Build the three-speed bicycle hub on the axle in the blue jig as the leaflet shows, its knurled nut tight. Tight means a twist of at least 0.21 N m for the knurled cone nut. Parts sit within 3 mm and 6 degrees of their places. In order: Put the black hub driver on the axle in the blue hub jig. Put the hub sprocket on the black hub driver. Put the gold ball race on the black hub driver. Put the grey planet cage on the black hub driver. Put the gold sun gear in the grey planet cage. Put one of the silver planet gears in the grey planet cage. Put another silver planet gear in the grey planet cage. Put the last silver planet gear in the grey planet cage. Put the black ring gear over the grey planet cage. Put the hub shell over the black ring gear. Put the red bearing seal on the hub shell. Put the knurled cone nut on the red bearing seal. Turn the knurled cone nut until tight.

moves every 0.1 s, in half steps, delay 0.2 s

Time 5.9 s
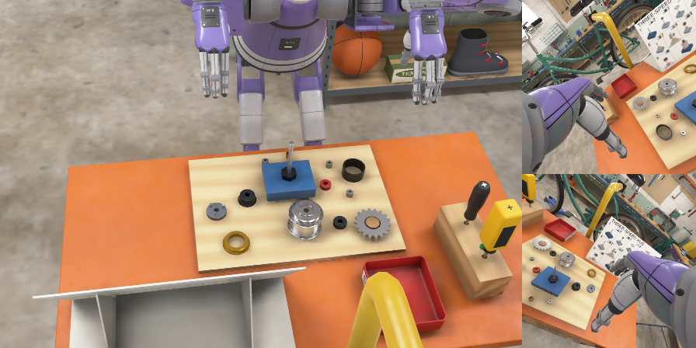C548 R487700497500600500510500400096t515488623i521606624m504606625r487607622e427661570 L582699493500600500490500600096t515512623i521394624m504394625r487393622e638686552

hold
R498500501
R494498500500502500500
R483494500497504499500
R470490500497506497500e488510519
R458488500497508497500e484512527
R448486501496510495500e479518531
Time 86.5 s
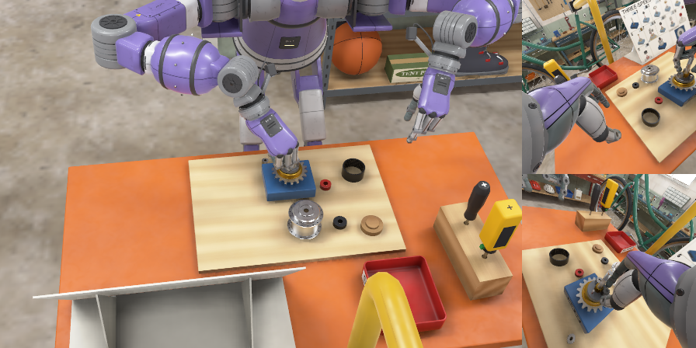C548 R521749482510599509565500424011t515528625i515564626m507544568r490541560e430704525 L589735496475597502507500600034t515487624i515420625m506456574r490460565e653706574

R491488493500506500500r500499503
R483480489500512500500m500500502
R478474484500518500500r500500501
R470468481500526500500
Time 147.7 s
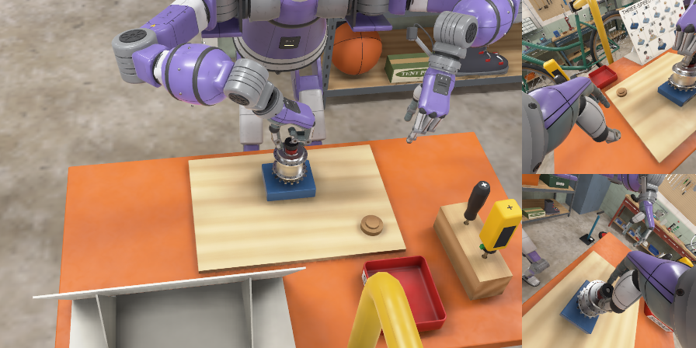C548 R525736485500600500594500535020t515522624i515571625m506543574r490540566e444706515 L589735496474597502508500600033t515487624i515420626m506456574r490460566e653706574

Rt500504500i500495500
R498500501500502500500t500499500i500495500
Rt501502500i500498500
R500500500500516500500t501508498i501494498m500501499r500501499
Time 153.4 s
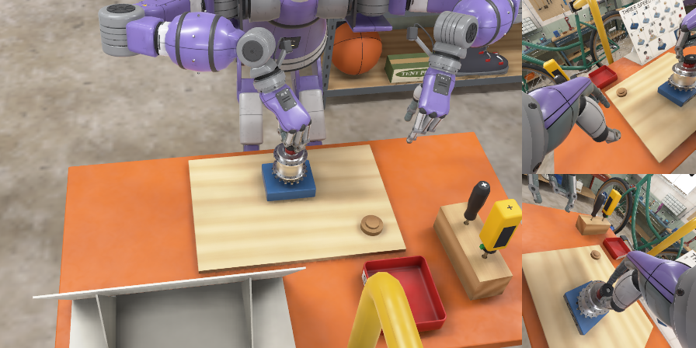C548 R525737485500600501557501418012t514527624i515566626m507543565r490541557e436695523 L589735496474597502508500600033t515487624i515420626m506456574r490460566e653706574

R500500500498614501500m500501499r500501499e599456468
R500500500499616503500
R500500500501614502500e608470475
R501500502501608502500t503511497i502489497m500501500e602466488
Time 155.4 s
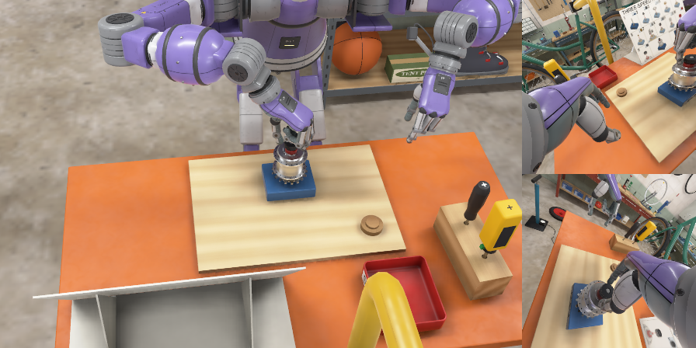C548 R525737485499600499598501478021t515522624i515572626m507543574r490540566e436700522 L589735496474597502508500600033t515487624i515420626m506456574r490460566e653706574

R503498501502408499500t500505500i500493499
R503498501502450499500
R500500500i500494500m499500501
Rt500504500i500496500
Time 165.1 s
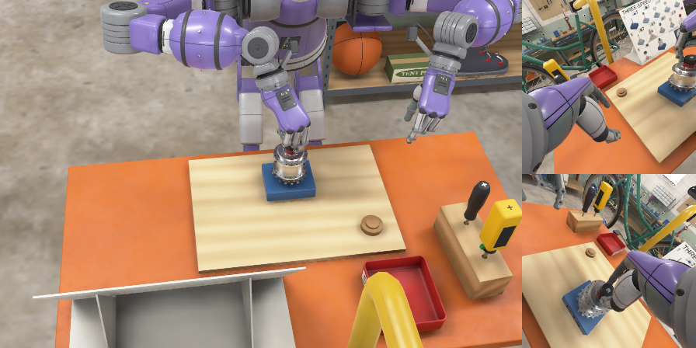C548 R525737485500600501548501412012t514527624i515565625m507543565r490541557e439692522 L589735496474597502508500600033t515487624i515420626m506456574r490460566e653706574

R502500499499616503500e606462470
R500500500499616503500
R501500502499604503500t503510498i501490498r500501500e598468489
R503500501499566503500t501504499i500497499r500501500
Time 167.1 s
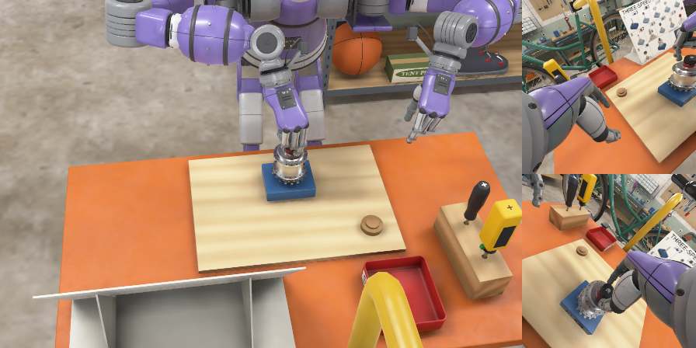C548 R525737484500600500541500409020t515522624i515571626m506543573r490540566e440689522 L589735496474597502508500600033t515487624i515420626m506456574r490460566e653706574

R498500501500404500500e473538507
R500500500499402498500
R502500499499396498500e512572473
R499500498502392499500
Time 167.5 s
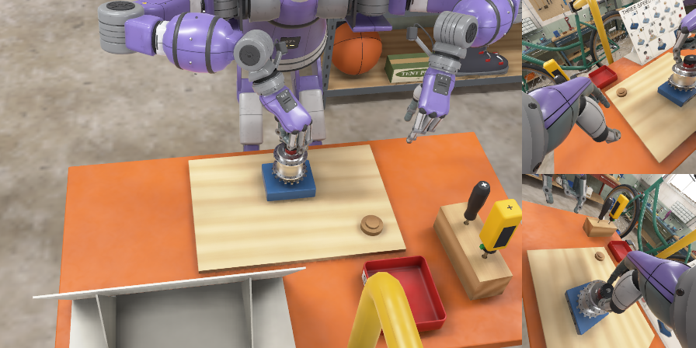C548 R525737485499600500578501437020t515522624i515571626m506543574r490540566e435695523 L589735496474597502508500600033t515487624i515420626m506456574r490460566e653706574

R499502498502388499500
R500500500500386500500
R503500501500410500500t500505500i500494500
R503500501500456500500
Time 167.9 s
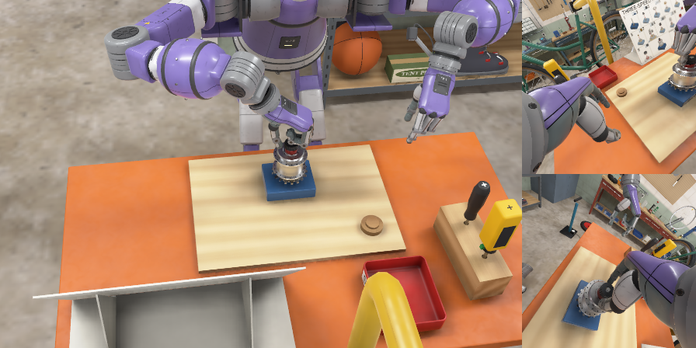C548 R524737484500600500599500510020t515522624i515571626m506544574r490540566e441707517 L589735496474597502508500600033t515487624i515420626m506456574r490460566e653706575

Ri500494500
Rt500499500i501494500
Rt501503500i501495499
Rt501509498i501490497m500500498r500500498
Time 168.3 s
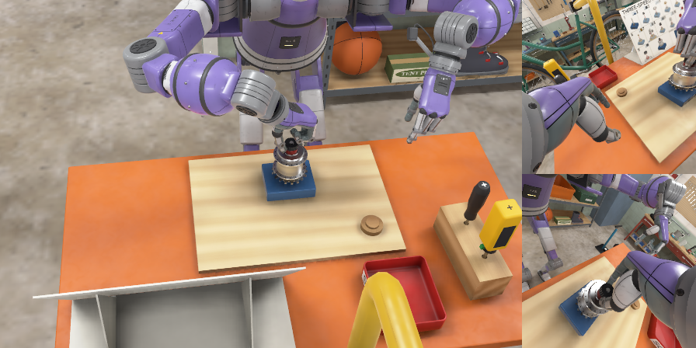C548 R525737484501600500587500549015t515526624i515567626m506544574r490540566e449709512 L589735496474597502508500600033t515487624i515420626m506456574r490460566e653706575

R498502501501526502500t502515496i502486495m500500497r500500497
R498500501501568502500m500500497e445484530
R498500501500598500500t502515496i502485496m500500497r500500497
R498500501499610498500m500500497r500500497
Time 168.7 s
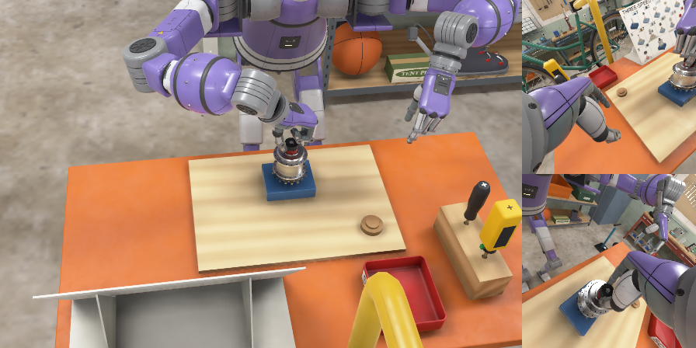C548 R525737484500600500591500542013t515527624i515565625m506544573r490540564e448709513 L589735496474596502508500600033t515487624i515420626m506456574r490460566e653706575

R498500501499604498500m500500497
R500500500499604498500m500500497r500501497
R501500502500604500500e496458512
R501500502500606500500m500500497r500501497
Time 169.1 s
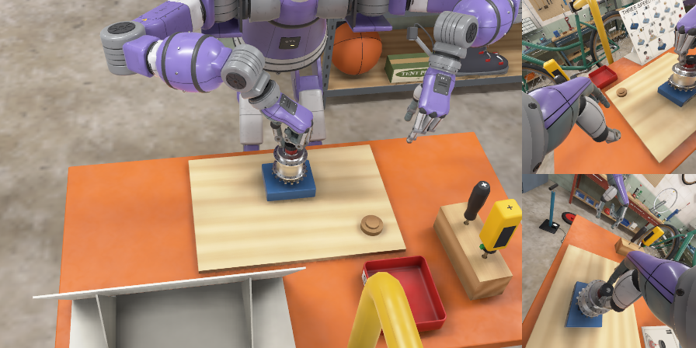C548 R525737484499600500595501470012t515527624i515565626m506544569r490540561e436703521 L589735496474596502508500600033t515487624i515420626m506456574r490460566e653706574

R501500502500608500500
R501500502498608501500m500500497r500501498e559454475
R503500501498610501500
R502500499498612501500e594456467
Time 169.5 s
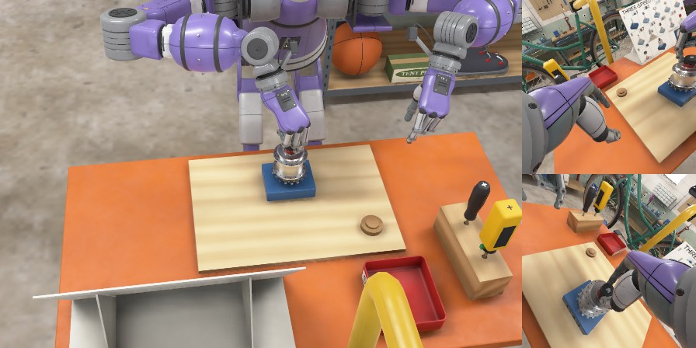C548 R524737484500600501548501412012t514527624i515565626m507544565r490541557e438695521 L589735496474597502508500600033t515487624i515420626m506456574r490460566e653706574

R502500499499614503500m500501499r500501499
R503500501499612503500e607458480
R503500501501600502500e594452495
R503500501499562503500
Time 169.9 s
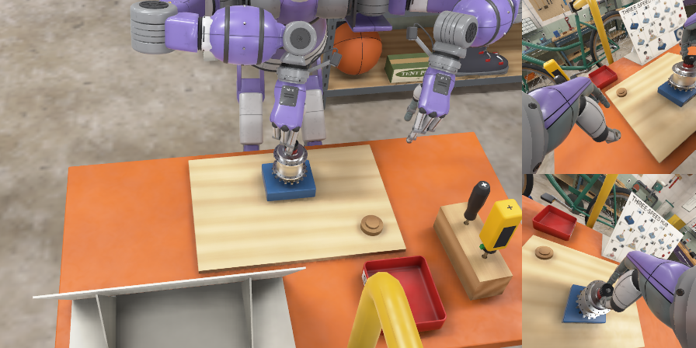C548 R524737484501600500469501405012t514527624i515565626m507544563r490542556e457687514 L589735496474597502508500600033t515487624i515420626m506456574r490460566e653706574

R502500499499524503500
R502500499500504500500t505514497
hold
Rt504510498i502489497
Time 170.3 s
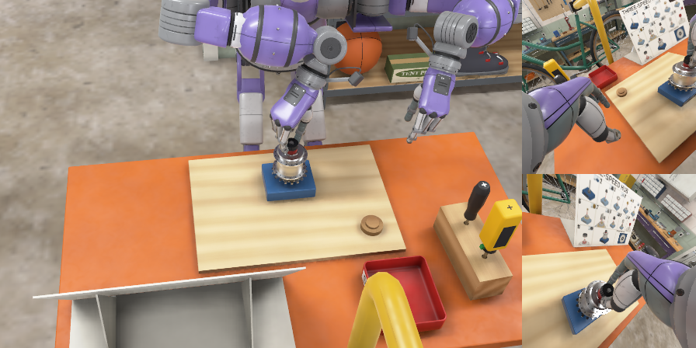C548 R524738484500600500429500429013t513527624i515565626m507545563r490543555e469681514 L589735496474597502508500600033t515487624i515420626m506456574r490460566e653706574

Rt501503499i501497499
R500500500500488500500t500499500i500501500
R502500499500448500500t500499500i500501500e459498510
R502500499500410500500t500498500i500501500
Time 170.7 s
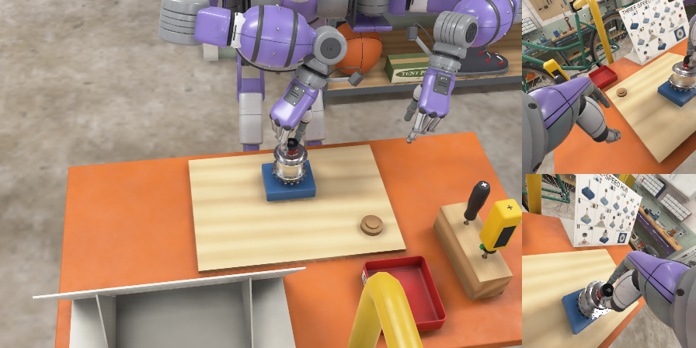C548 R524737484500600500429500430013t513527624i515566626m507545563r490543555e469681514 L589735496474597502508500600033t514487624i515420626m506456574r490460566e653706574

R498500501500394500500t500497500i500502500e404518523
R498500501502388499500t500495500i500506500m500499502r500499502
R500500500502386499500t501495500m500499506r500499505
R498502501499392498500t501498500i500502499r500499506e414546532
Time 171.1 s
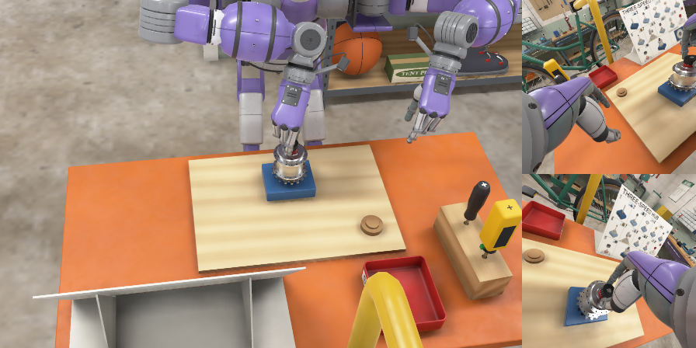C548 R525738484500600500476500403017t513524624i515568626m507545563r490543555e456682517 L589735496474596502508500600033t515487624i515420626m506456574r490460566e653706574

R498500501499392498500t501501500m500500506r500499505
R498500501501396497500i500499500m500500505r500499505
R499500498501400497500t501501500m500500505r500499504
R501500497501402497500m500500502r500499503
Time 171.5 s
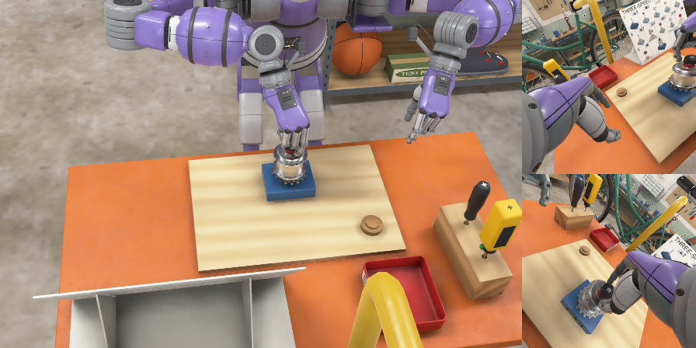C548 R525738485499600500554501416022t514521624i515572625m507544569r490542561e438691522 L589735496474596502508500600033t515487624i515420626m506456574r490460566e653706574

R502500499502402499500m500500502e512548479
R500500500502398499500
R500500500502394499500
R500500500500388500500
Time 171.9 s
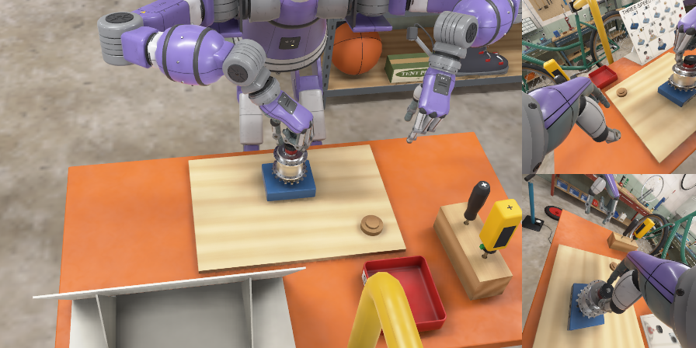C548 R525737485499600500596501473021t515522624i515572626m507544573r490540566e436701521 L589735496474597502508500600033t515487624i515420626m506456574r490460566e653706574

R502500499500414500500t500504500i500494500
R503502501502456499500
Rt500504500i500494499
R498500501t500499500i500493500
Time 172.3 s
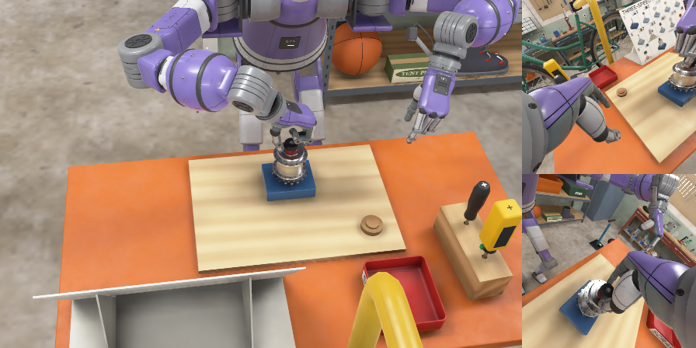C548 R525737484500600500590500544019t515523624i515571626m507544574r490540566e448708513 L589735496474597502508500600033t515487624i515420626m506456574r490460566e653706574

Rt501504499i501494499
Rt501513497i502485496m500500497r500500498
Rt502523493i504477491r500500497
R498500501500502500500t502525492i504475490m500500497
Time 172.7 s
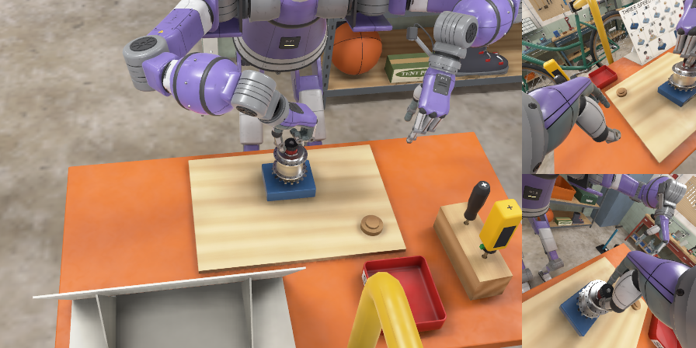C548 R525737485500600500587500549015t515524624i515566626m507544574r490540566e450708512 L589735496474597502508500600033t515487624i515420626m506456574r490460566e653706574

R498500501498522501500t502525492i505474490m500500497r500500497e477490512
R497500499498558501500m500500497r500500497
R498500501500586500500m500500497
R499500503500594500500t506523493m500500497r500501497e442478539
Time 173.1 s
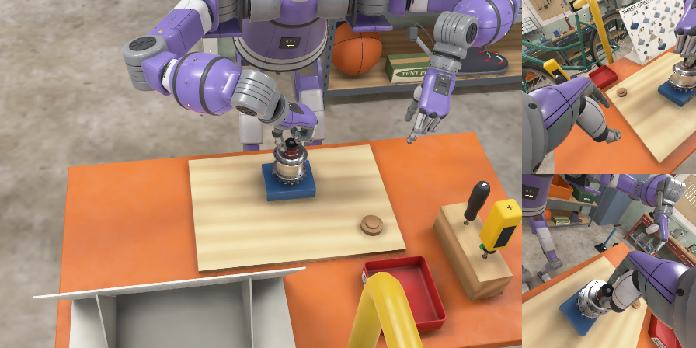C548 R525738485500600500590500544012t515527624i516564626m507544571r490540562e448707513 L589735496474596502508500600033t515487624i515420626m506456574r490460566e653706574

R499500503500594500500t511523493i495475489m500500497
R498498501500596500500t514522493m500500497r500501497
R500498500499576498500t516523493m500500497e480466522
R500498500499540498500
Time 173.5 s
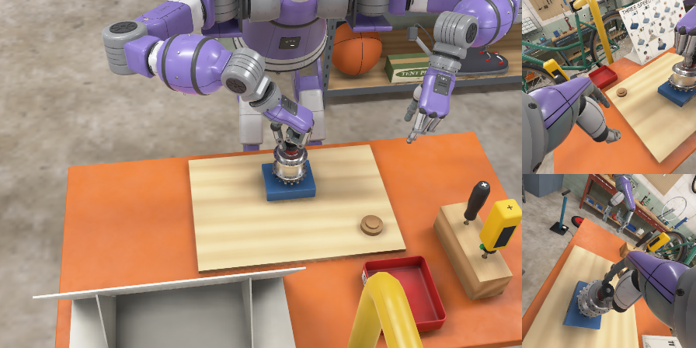C548 R525738484499600500598501480008t507529623i524562626m507544567r490541559e437703520 L589735496474596502508500600033t515487624i515420626m506456574r490460566e653706574

Rt515525491i499476489m500501498r500501499
hold
hold
hold
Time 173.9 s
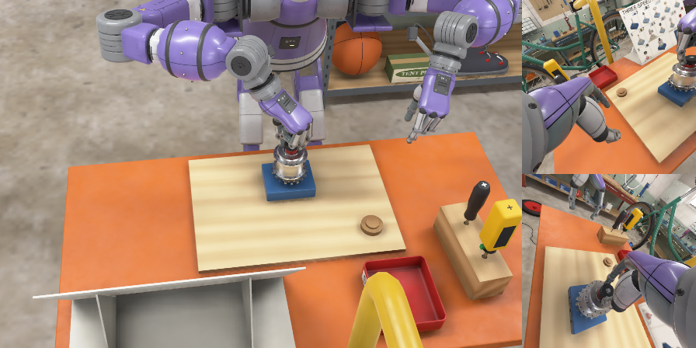C548 R525738484500600500586500448011t511527624i520563626m507544564r490542557e435698523 L589735496474596502508500600033t515487624i515420626m506456574r490460566e653706574

R501500502500518500500t511529489i502472488r500501499
R501500502500534500500t511533486i504468485
R501500502500540500500i504468484
R500498500500540500500t510534486
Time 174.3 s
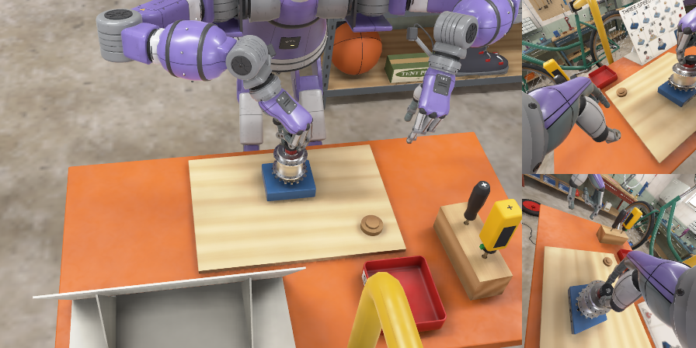C548 R525738484500600500583500445012t515527624i518564626m507545563r490543556e435698523 L589735496474597502508500600033t514487624i515420626m506456574r490460566e653706574

R498498501498540501500i506469486
R500498500498540501500
R501498502500540500500
R501498502500538500500
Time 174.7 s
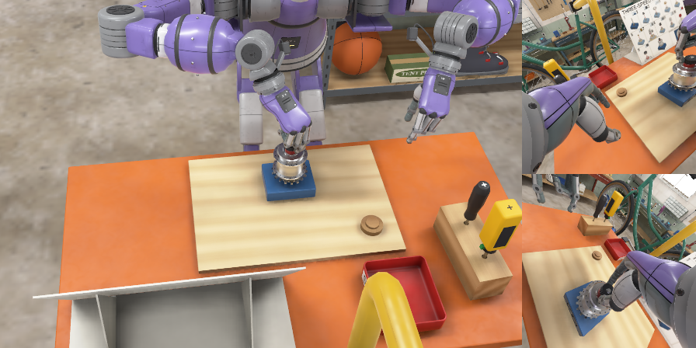C548 R525738484500600500564500424011t518527624i515563625m507545563r490543555e436695523 L589735496474597502508500600033t515487624i515420626m506456574r490460566e653706574

R501498502500524500500
R500498500e506488500
hold
hold
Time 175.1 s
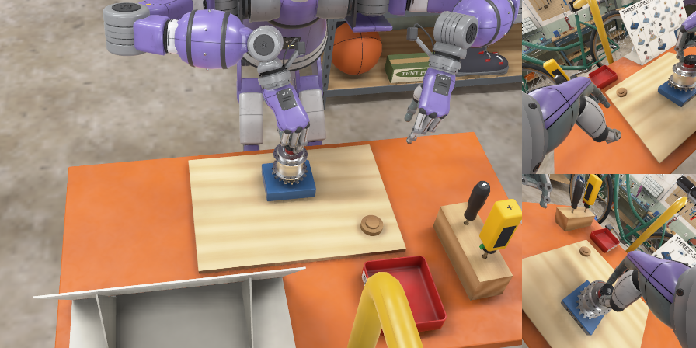C548 R525738485500600500545500411011t516528624i516564625m507545563r490543555e439693521 L589735496474597502508500600033t515487624i515420626m506456574r490460566e653706574

R500500500500514500500
R500500500500524500500
R500498500500528500500
R500498500501530502500
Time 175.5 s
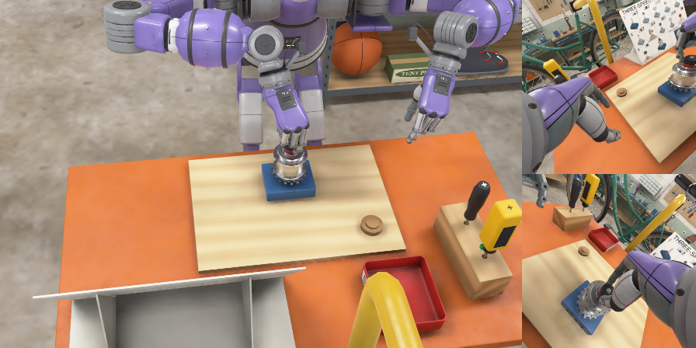C548 R525738484501600500541500409011t516528624i516564625m507545563r490543555e440692521 L589735496474597502508500600033t515487624i515420626m506456574r490460566e653706574

R500500500499530503500
R500500500498528501500
R500498500500516500500
hold
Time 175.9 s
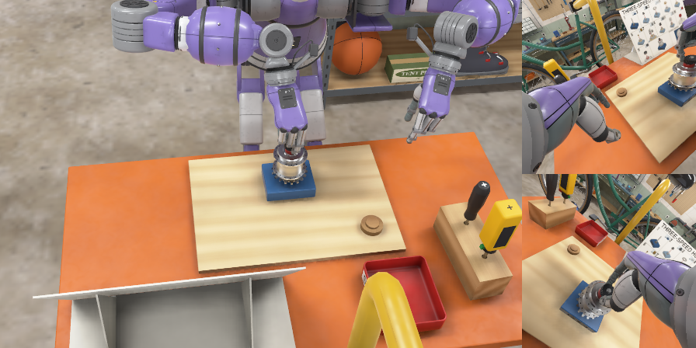C548 R525738484500600500522500402012t516527624i516563625m507545563r490543555e444690519 L589735496474597502508500600033t515487624i515420626m506456574r490460566e653706574

hold
R500500500500512500500
R500500500500522500500
R500500500500526500500e521484495
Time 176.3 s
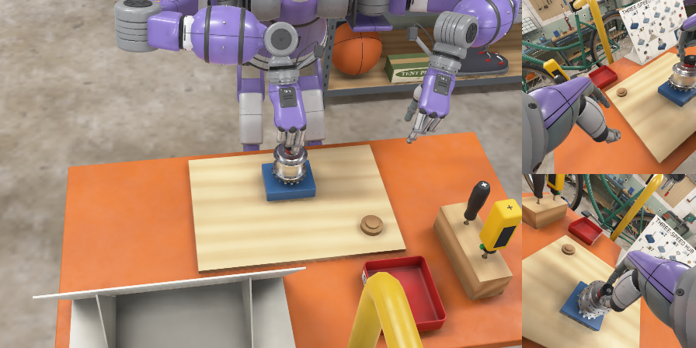C548 R525738484500600500516500401011t515528624i516564625m507545563r490543555e445689519 L589735496474597502508500600033t515487624i515420626m506456574r490460566e653706574

R500500500500524500500
hold
R500498500500506500500t514534485
hold
